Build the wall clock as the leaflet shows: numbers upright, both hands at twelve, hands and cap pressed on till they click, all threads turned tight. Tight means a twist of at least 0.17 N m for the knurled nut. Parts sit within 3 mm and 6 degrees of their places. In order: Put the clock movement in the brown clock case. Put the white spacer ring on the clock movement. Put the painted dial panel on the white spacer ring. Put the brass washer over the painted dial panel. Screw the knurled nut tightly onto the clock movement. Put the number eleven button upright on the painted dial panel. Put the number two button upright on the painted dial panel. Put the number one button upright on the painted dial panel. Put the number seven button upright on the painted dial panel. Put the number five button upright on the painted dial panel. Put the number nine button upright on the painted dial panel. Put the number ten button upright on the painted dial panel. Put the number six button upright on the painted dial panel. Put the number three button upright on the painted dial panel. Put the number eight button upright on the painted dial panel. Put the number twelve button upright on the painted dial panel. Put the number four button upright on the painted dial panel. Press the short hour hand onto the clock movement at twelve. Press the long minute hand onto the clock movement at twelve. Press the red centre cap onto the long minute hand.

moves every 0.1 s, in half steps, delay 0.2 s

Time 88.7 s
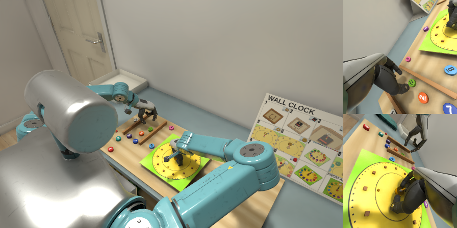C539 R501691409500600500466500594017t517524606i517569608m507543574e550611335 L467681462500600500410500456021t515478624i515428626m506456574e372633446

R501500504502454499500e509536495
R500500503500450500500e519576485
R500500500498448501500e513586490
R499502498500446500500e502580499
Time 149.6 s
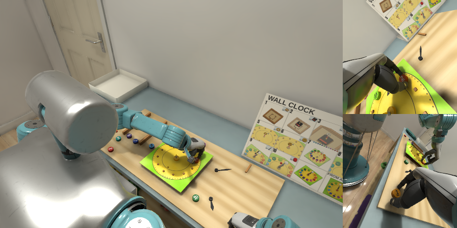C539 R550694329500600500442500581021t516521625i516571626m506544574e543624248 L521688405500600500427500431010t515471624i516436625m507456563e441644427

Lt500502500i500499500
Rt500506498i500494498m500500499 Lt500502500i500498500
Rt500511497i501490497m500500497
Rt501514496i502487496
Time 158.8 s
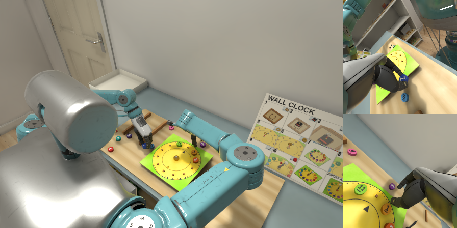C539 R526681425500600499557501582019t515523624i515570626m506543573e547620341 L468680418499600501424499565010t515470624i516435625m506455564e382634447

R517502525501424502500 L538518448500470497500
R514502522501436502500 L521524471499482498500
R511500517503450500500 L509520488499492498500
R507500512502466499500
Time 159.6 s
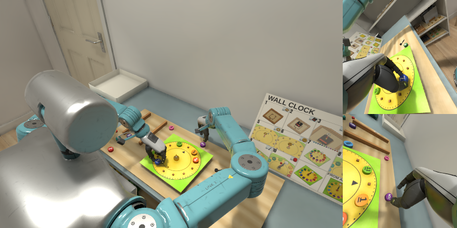C539 R531681433500600500474500597019t515523624i515570626m506543574e548625339 L481683401500600500406500535010t515470624i516435625m506455564e396638447

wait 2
L500502500500502500500
L500506503500510500500
L501510504500512500500
L501510504
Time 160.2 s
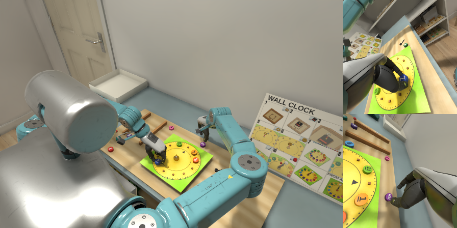C539 R531681433500600500473500596019t515523624i515570626m506543574e548626339 L481684401500600500407500536010t515470624i516435625m506455564e396638447

L500510500
L500512500
L500512500
L500510500
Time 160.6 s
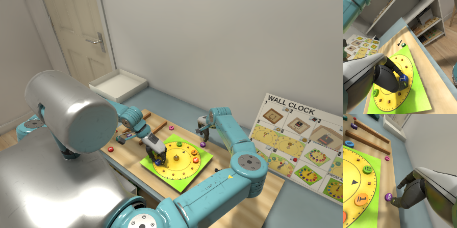C539 R531681433500600500473500596019t515523624i515570626m506543574e548626339 L481686401500600500409500541010t515470624i516435625m506455564e396639447

hold
hold
R501514502t500499500i500501499
R504528505
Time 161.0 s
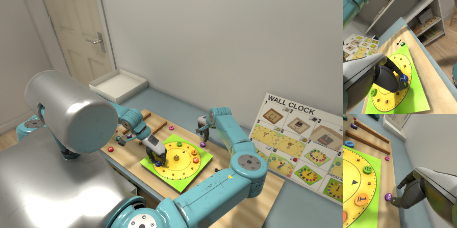C539 R531681433500600500473500596019t515523624i515570626m506543574e548626339 L481688401500600500409500541010t515470624i516435625m506455564e396640447

R504540505i500501500
R502546503t500499500
R500542500e495516504
R500532500
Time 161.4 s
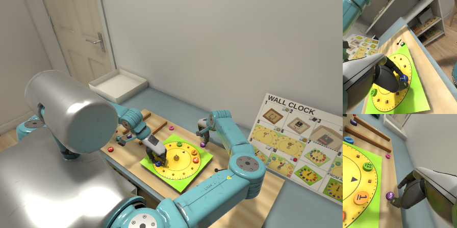C539 R532686434500600500473500596020t515522624i515571625m506543574e547629340 L481688401500600500409500541010t515470624i516435625m506455564e396640447

R500520500
R501514502
hold
hold
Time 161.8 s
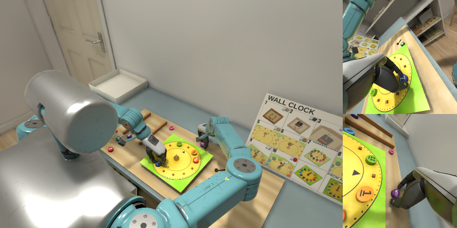C539 R532694434500600500473500596021t515522624i515572626m506543574e546632341 L481687401500600500409500541010t515470624i516435625m506455564e396640447

hold
Rt500505500i500494500 Lt501493498i501507498
Rt500510500 Lt501500500i500501500
Rt500505500i500494500 Lt500501500i500499500
Rt500504500i500494500 Lt500501500i500498500
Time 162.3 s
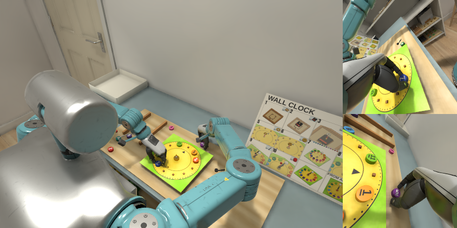C539 R532694434500600500473500596019t515523624i515571626m506543574e546632341 L481687401500600500409500541010t516471624i516435625m506455564e396640447

Rt500501500i500496499 Lt499502500i500498500
Rt501507498i501492497m500500498 Lt500503500i500497500
Rt501512496i502489496m500500497 Lt499504500i500496500
Rt501514496i502488496m500500497 Lt500504500i500496500
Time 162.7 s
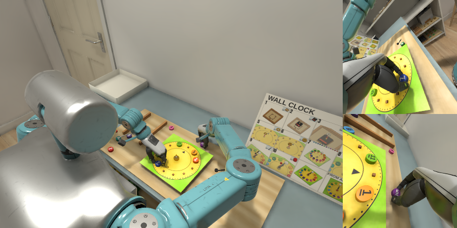C539 R532694434500600500473500596012t515528625i515565626m506543574e546632341 L481688401500600500409500541013t516473625i516433625m506455564e396640447

Rm500500497 Lt500504500i500496500
Rm500500497
Rm500500497
Rm500500497 L500500500
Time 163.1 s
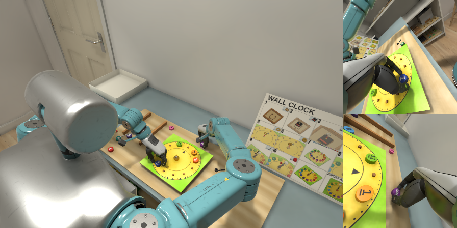C539 R532694434500600500473500596010t515529624i516564625m506543571e546632341 L481688401500600500409500541019t515476624i516429625m506455564e396640447

Li499500500m500501511
Rm500500497 Lt500496499i500503499m500501510
L500498500t500491499i500507499m500500506
Rm500500497 L500496500t500487497i501511498m500500497
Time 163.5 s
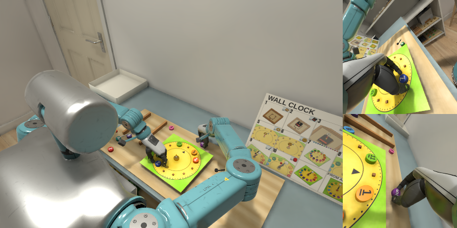C539 R532694434500600500473500596010t515529624i516564625m506544567e546632341 L481688401500600500409500541020t515478624i515428625m506457569e396640447

R500494500 L500492500m500500497
R499486498 L500486500t500506501i500496501m500500502
R496472495502502499500m500501499 L495478504t500508501i500495501m500500502
R490458487502510499500 L484470512t500509501i499495501m500500502
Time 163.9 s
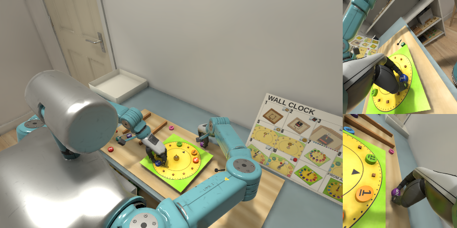C539 R532693434500600500473500596010t515529624i516564625m506544564e546632341 L481686401500600500409500541010t515470623i516434624m507457570e396640447

R478456472500522500500 L473470524t500503501i500498501m500500502
R462462451498538501500e527476459 L462476532
R451468437498548501500e525490458 L452484539t500498500i500501500
R443476426498560501500 L438488553
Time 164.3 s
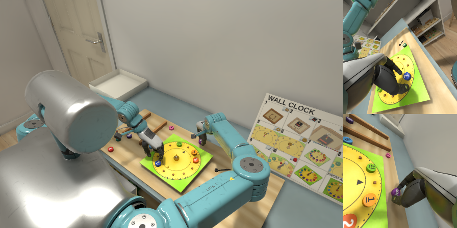C539 R529685429501600500485500599010t515529624i516564625m506545563e549626337 L477681405500600500409500541021t515478625i515428626m507457573e392636448

R436482418500568500500 L423492567
R431490414500570500500 L415496573
R432496411498570501500 L415500573
R432504411498572501500e474510545 L416504575
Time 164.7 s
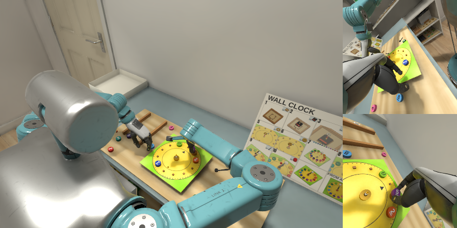C539 R516680413500600500529499596010t515529624i516564625m506545563e553625330 L463678417501600500409501541018t515477624i515429626m507457574e374633446

R434508415498570501500e462516559 L415508573
R443510426497560500500e458504563 L415508573
R455514441496546498500e460490559 L418508571
R469516460496530498500e469486544 L429508562
